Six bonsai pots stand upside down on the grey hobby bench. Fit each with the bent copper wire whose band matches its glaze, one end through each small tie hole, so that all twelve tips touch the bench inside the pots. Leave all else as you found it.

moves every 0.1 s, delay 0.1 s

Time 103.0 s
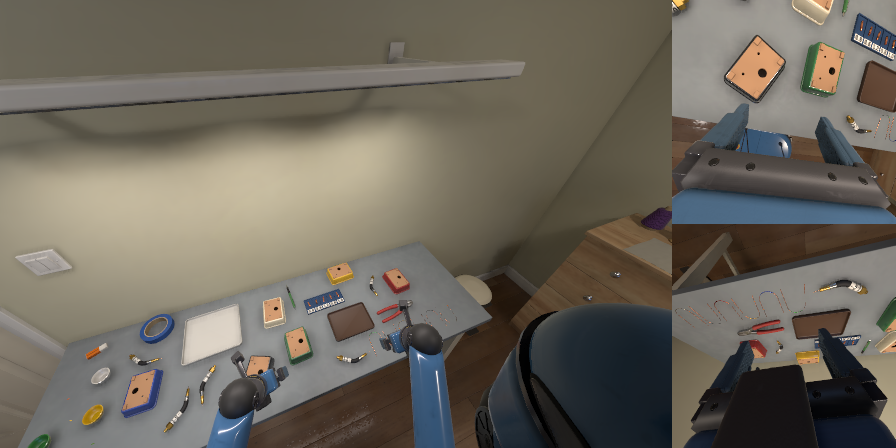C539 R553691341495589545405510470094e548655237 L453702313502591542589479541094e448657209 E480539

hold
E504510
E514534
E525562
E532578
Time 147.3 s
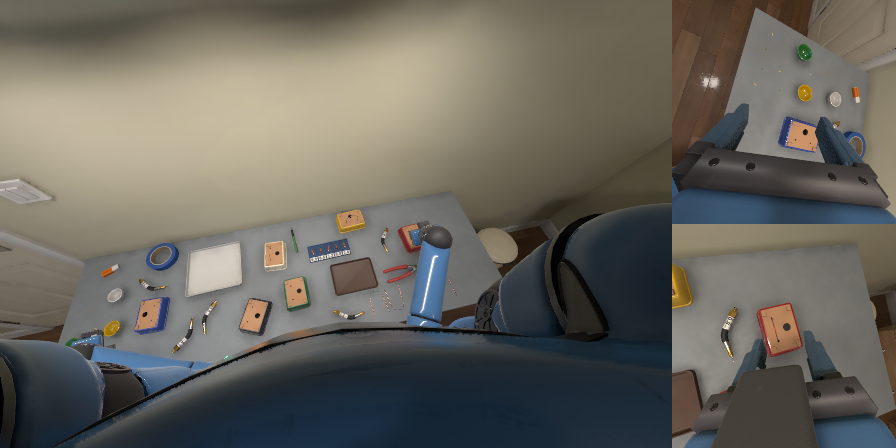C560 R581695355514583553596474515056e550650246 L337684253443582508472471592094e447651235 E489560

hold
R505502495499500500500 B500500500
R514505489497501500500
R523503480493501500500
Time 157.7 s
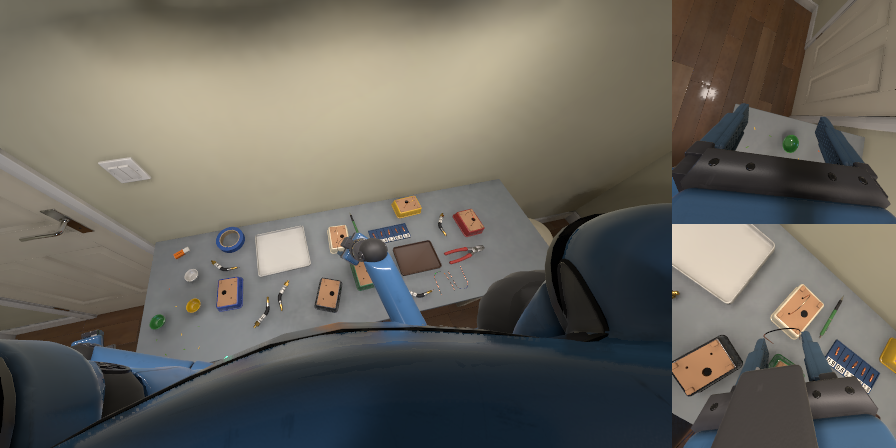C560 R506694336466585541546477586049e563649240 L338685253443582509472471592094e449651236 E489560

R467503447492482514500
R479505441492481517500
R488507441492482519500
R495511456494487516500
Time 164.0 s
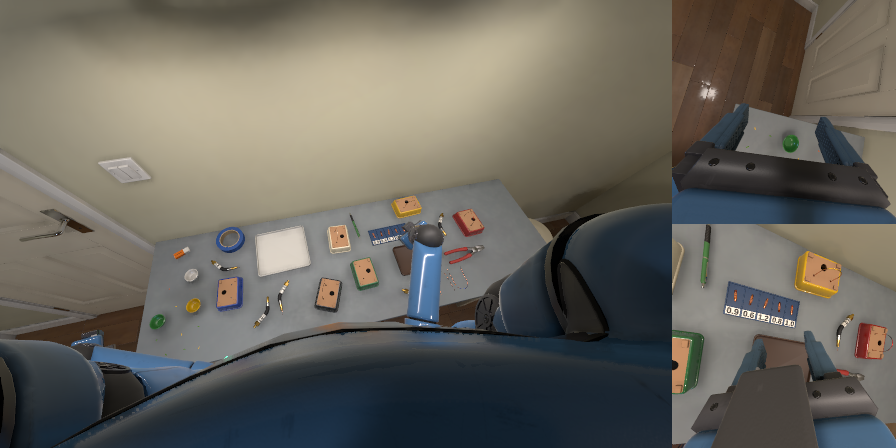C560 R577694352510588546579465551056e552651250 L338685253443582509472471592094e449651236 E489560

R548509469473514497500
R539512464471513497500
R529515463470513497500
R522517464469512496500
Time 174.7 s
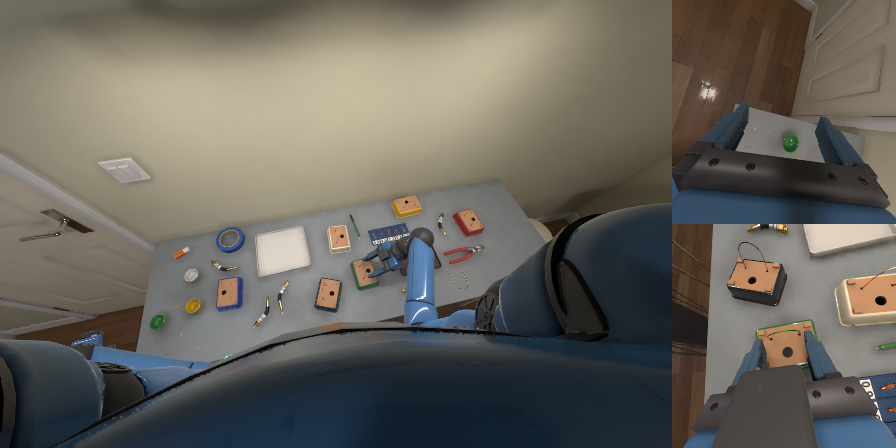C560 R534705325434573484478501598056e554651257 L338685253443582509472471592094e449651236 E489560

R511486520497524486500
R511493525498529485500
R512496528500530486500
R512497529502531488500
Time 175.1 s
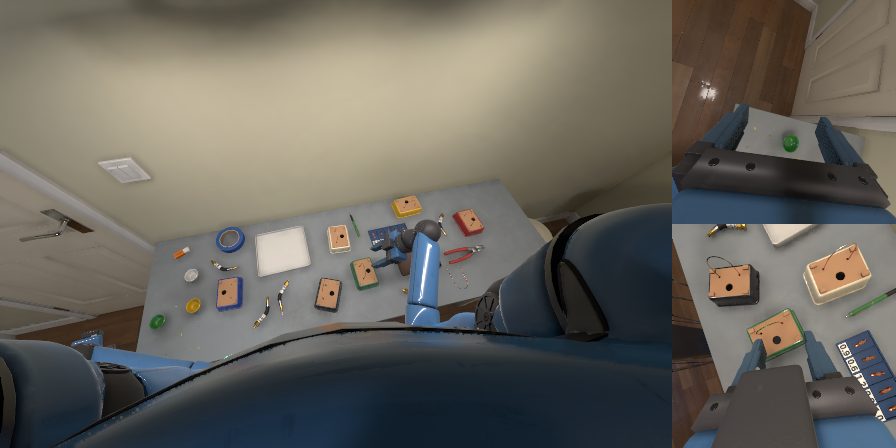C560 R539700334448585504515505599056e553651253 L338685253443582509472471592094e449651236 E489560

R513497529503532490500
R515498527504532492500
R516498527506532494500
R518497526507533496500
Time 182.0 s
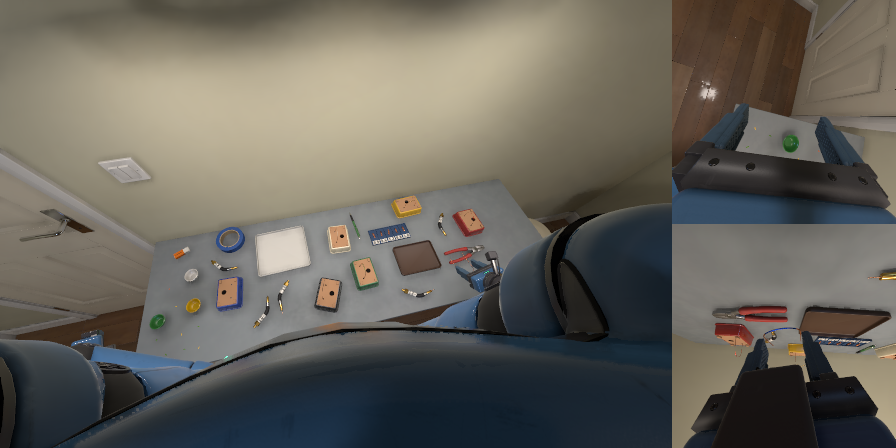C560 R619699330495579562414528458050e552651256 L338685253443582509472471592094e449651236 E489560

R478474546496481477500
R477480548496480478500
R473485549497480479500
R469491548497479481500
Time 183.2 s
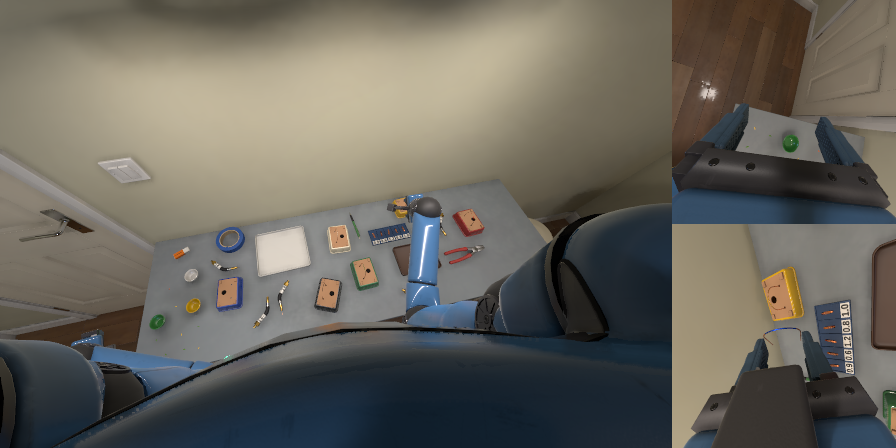C560 R567690382506581558524555420050e555650269 L338685253443582509472471592094e449651236 E489560

R441502511501475490500
R439501505501474490500
R439501499501474491500
R439501494501474492500
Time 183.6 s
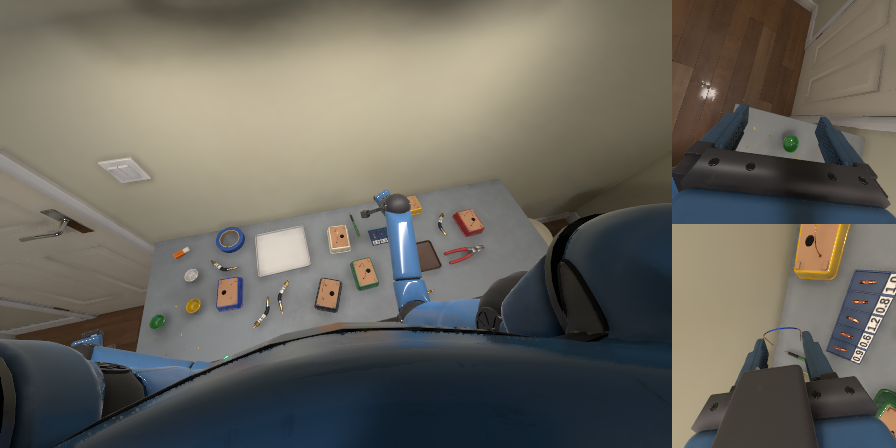C560 R541690385496580560560550438050e553650270 L338685253443582509472471592094e449651236 E489560

R439501489502474492500
R440501486502474492500
R441501482502474492500
R442501479502473492500
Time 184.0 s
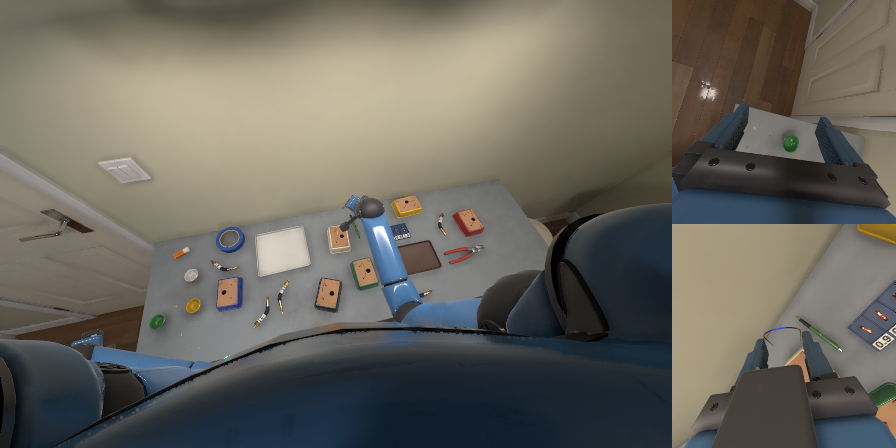C560 R514690379483580558585541468050e550650269 L338685253443582509472471592094e449651236 E489560

R443501476502473492500
R444501473502473493500
R446501470502473494500
R447500467502473495500
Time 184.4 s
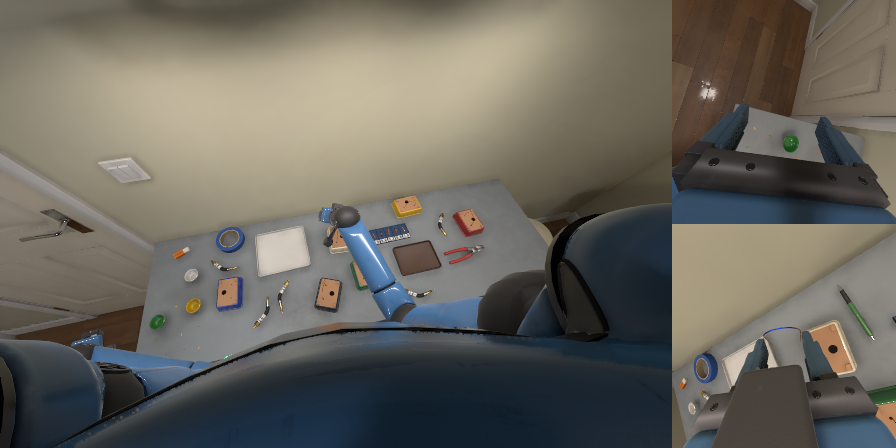C560 R489691367470580551595531507050e547650268 L338685253443582509472471592094e449651236 E489560

R448500464502472496500
R451500462502471496500
R453500459502471497500
R454500456501471498500
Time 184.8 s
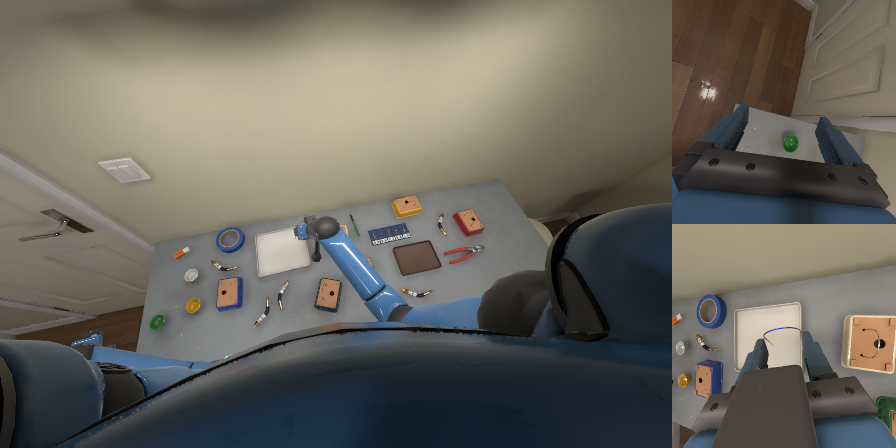C560 R467691350456581539585524548050e545650267 L338685253443582509472471592094e449651236 E489560

R457500453501471499500
R460500451502470500500
R465501447503470502500
R467501446503470503500
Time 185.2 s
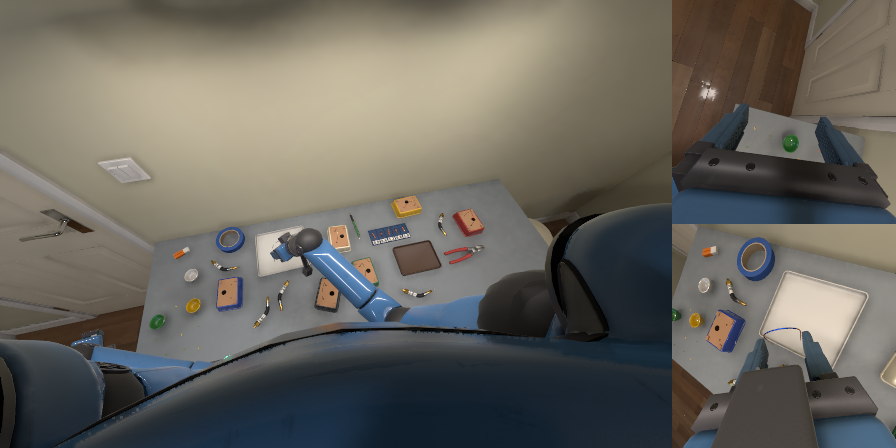C560 R450691329443580519556520580050e544650266 L338685253443582509472471592094e449651236 E489560

R463502451504471504500
R456502459505472505500
R449504469507473506500
R444505480508475506500
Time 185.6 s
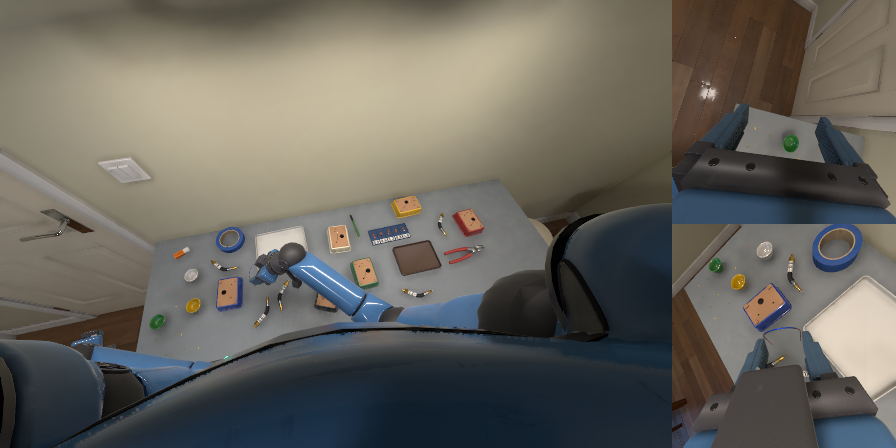C560 R430692310434575500516514598050e537649268 L338685253443582509472471592094e449651236 E489560

R442506487509476506500
R445508491510477506500
R465516495507485504500
R487523499503493502500
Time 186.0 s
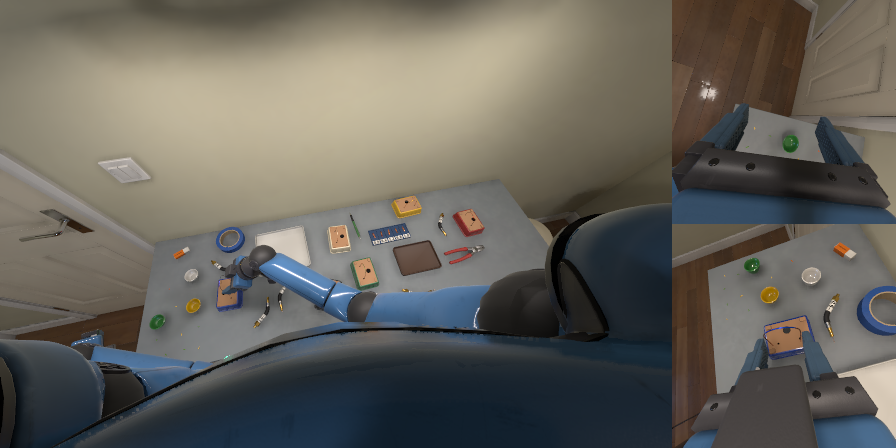C560 R409697305431571488484501599050e520642275 L338685253443582508472471592094e450651236 E489560

R500520501
R502512502
R501506501
hold
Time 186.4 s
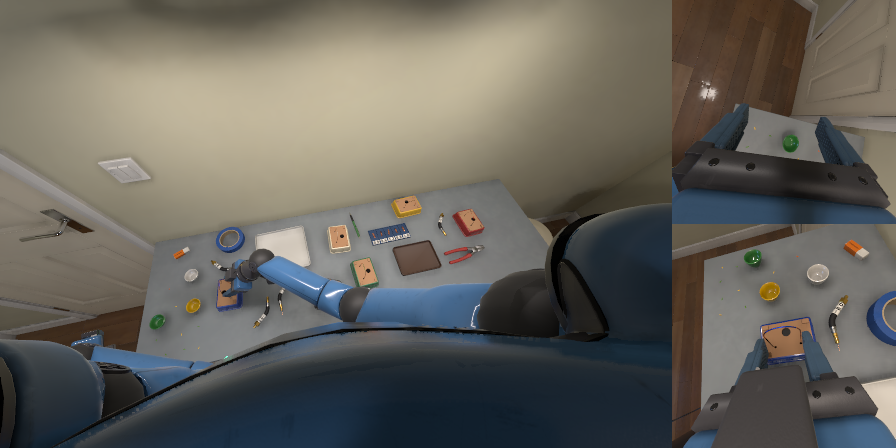C560 R408703305430571487482500598050e517641277 L338685253443582509472471592094e449651236 E489560

R500501500
hold
hold
hold
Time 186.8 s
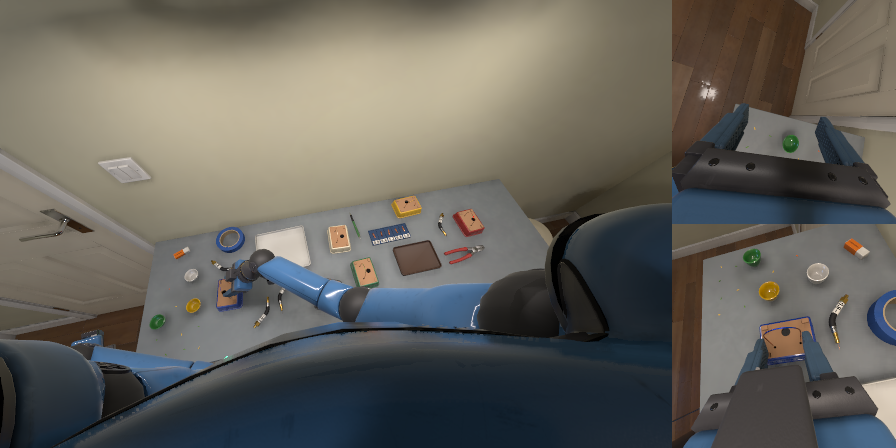C560 R408703305431571487483500598050e518641277 L338685253443582509472471592094e449651236 E489560

hold
hold
R500501500500501503500
R501502500500501505500
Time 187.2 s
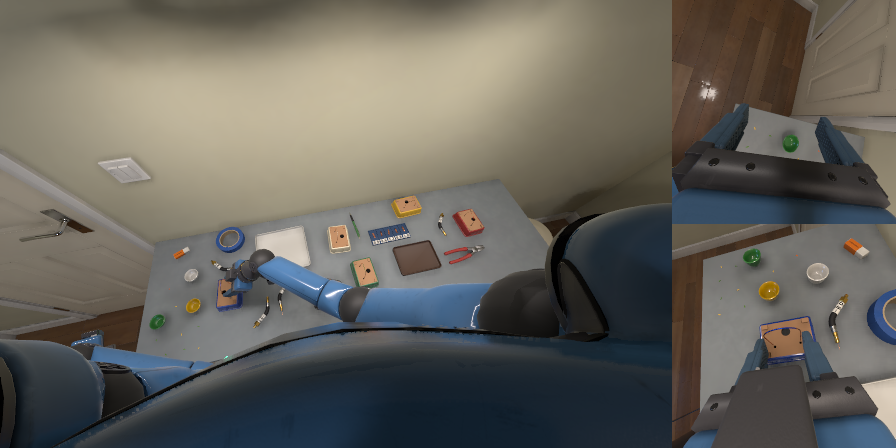C560 R408703305429570488483500599050e518641276 L338685253443582509472471592094e449651236 E489560

R501503500
R501502501
R500502500
R500503500
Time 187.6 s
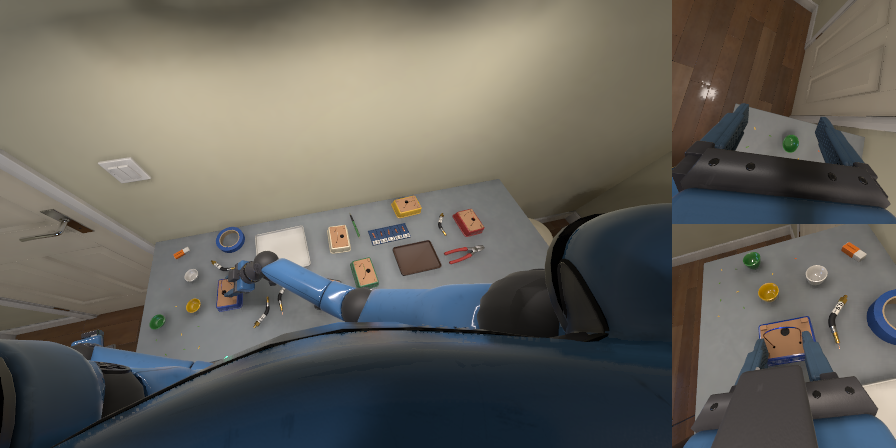C560 R409705306427568488483500599050e519642276 L338685253443582509472471592094e449651236 E489560

R500503500
R500503500
hold
hold
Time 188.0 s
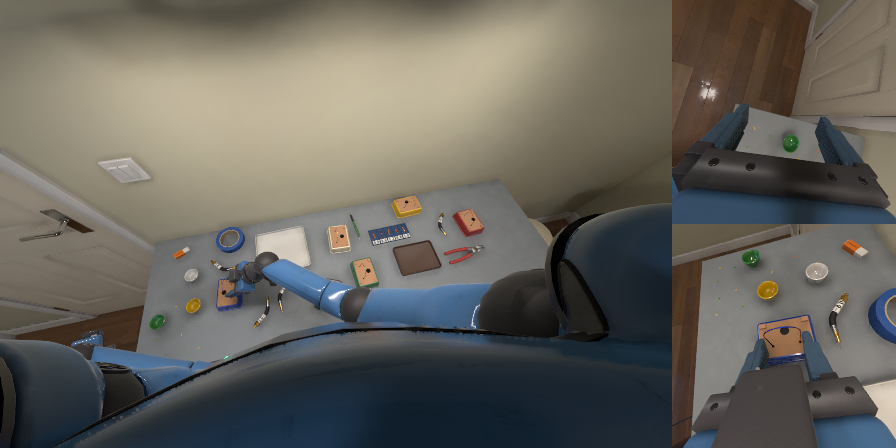C560 R409706306427568488483500599050e518642276 L338685253443582509472471592094e449651236 E489560

hold
hold
R500503500
R500507500
R500511500
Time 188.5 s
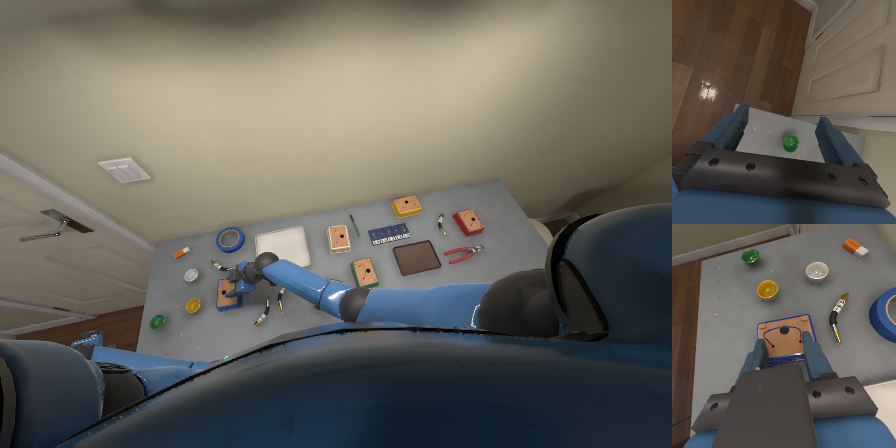C560 R409708306427568488483500599050e518641277 L338685253443582509472471592094e449651236 E489560

R501513500
R501512500
R500510500
R500506500
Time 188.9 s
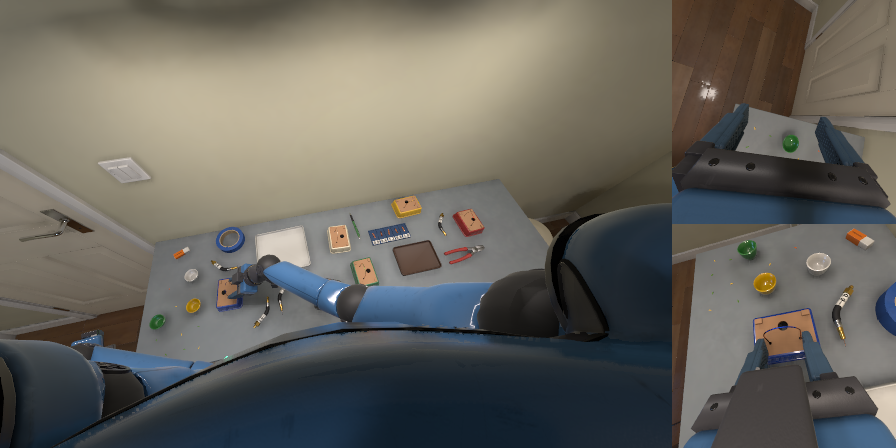C560 R409713306427568488483500599050e515640278 L338685253443582509472471592094e449651236 E489560

R500504499
hold
R500500500500500500506
hold
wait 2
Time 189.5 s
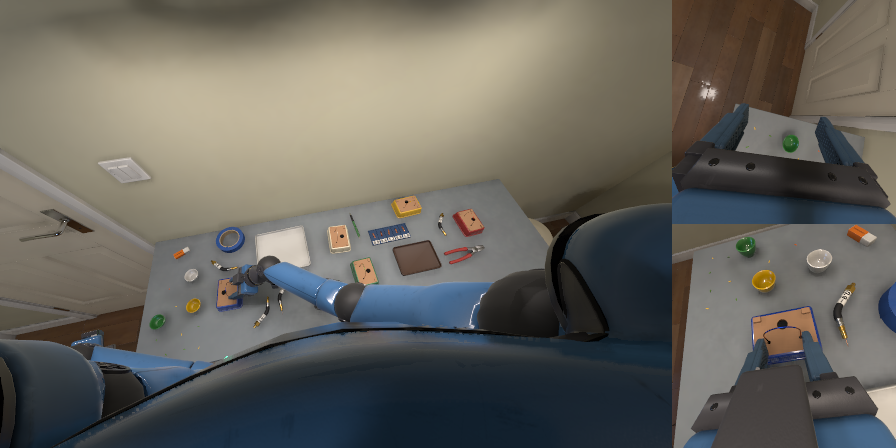C560 R409714306427568488483500599050e515639278 L338685253443582509472471592094e449651236 E489560

hold
hold
hold
hold
R504493500
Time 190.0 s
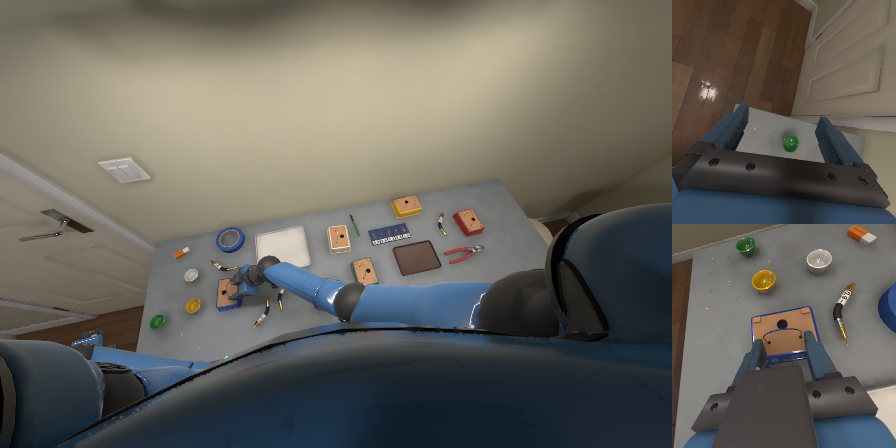C560 R409714306427568488483500599056e515639278 L338685253443582509472471592094e449651236 E489560

R508485501
R513475502500500498500
R517466502500500497500
R518465503501500495500
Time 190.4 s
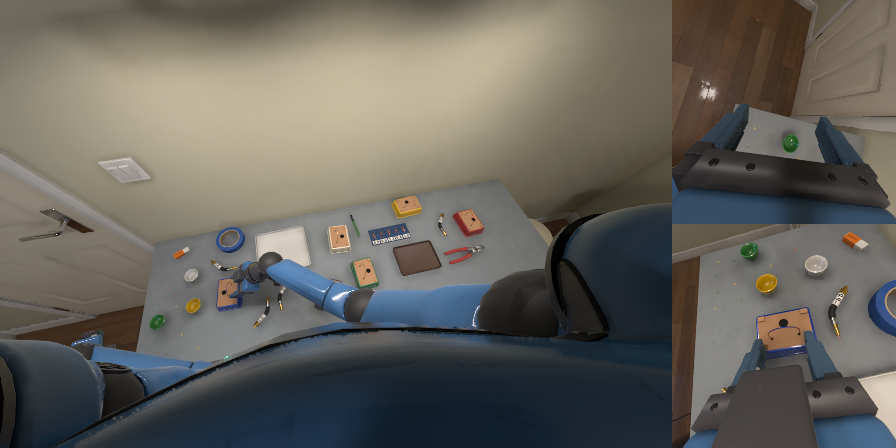C560 R414703306429569488484500599056e523644275 L338685253443582509472471592094e449651236 E489560

R517468503501500494500
R516469503501500493500
R516471503501500491500
R512478502501500492500
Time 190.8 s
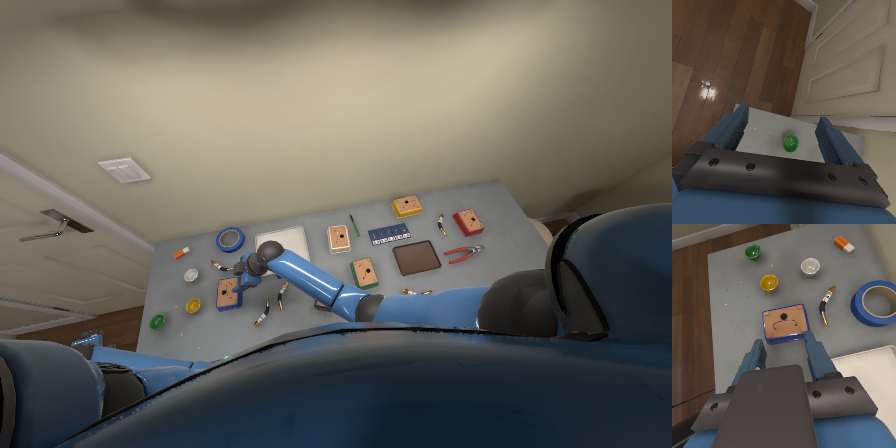C560 R421690308437577490484500599056e527646273 L338685253443582509472471592094e449651236 E489560

R507486501501500495500
R503494500
R501498500
hold
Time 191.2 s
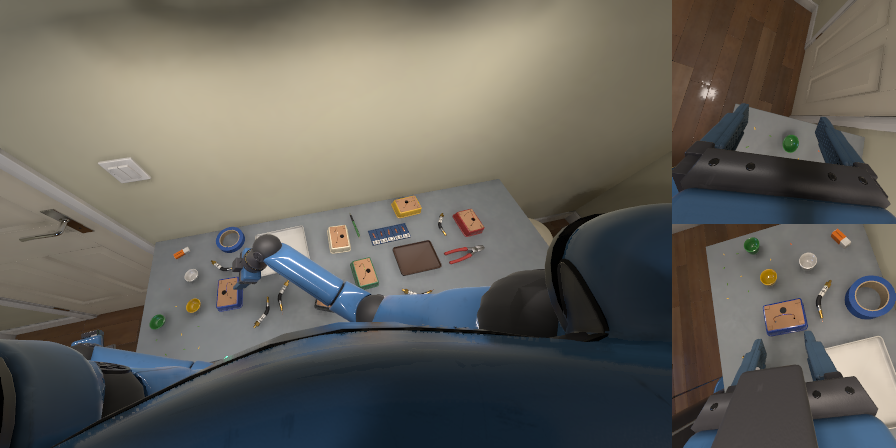C560 R423686308440580491484500599056e527646273 L338685253443582509472471592094e449651236 E489560

hold
hold
hold
hold
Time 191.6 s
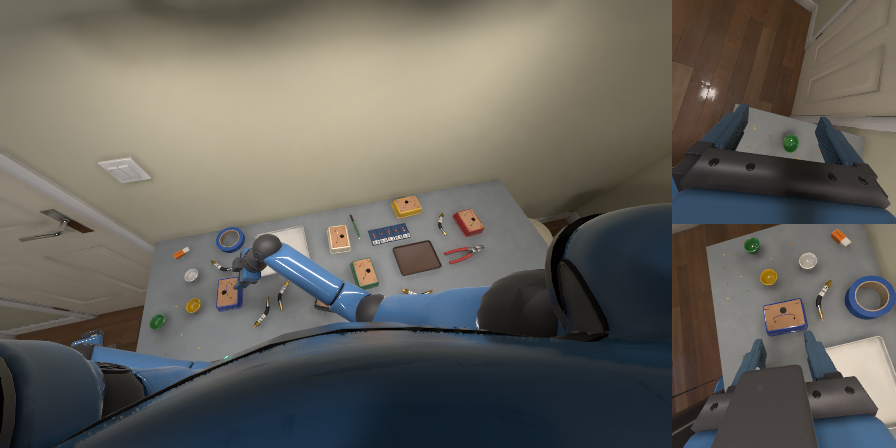C560 R423686308440580491484500599056e527646273 L338685253443582509472471592094e449651236 E489560

hold
hold
hold
hold
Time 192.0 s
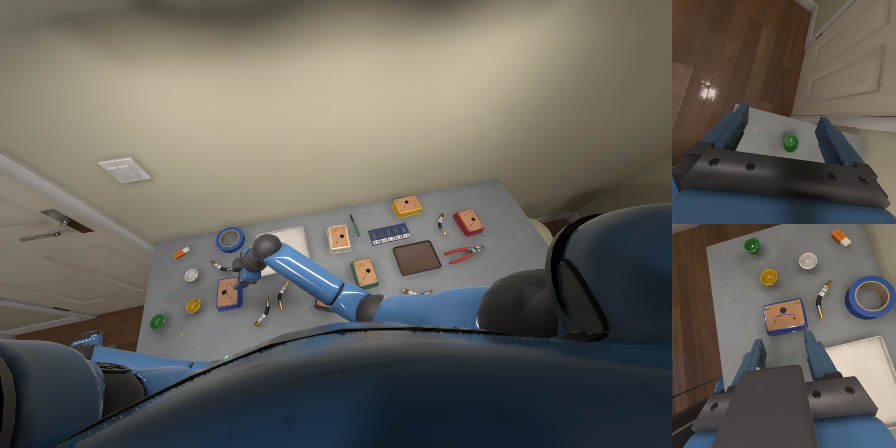C560 R423686308440580491484500599056e527646273 L338685253443582509472471592094e449651236 E489560

done
